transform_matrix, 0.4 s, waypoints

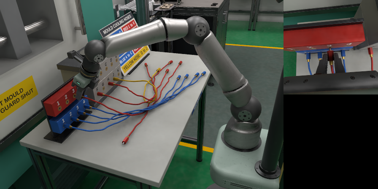R 644 249 149, 50 -1 -87, -2 -100 0, 16. Base. Camera 47 943 664, 37 -77 -52, -92 -39 -8
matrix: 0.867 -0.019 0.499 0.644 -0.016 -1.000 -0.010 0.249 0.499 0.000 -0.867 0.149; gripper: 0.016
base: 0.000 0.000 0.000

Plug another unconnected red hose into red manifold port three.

matrix: 0.866 -0.019 0.500 0.657 -0.017 -1.000 -0.010 0.249 0.500 0.000 -0.866 0.149; gripper: 0.000
